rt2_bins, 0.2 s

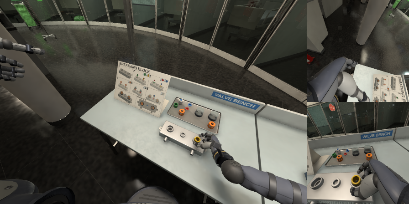R 427 -202 72, 41 57 -71, 81 -58 0, 30, tips 15 16 124, 15 78 126, 6 44 74, -10 41 65, -22 40 59. L 393 409 509, 71 -27 -65, 6 -90 43, 96, tips 15 12 123, 21 -106 124, 4 -106 125, -13 -107 122, -28 -104 102. Base. Camera 129 10 661, 68 8 -73, 12 -99 0

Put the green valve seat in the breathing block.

0 133 130 141 120 130 135 176 128 128 128 128 128 128 128 128 128 128 128 128 128 128 128 128 128 128 128 128 128 0 128 128 128 128 128 128 128 128 128 128 128 128 128 128 128 128 128 128
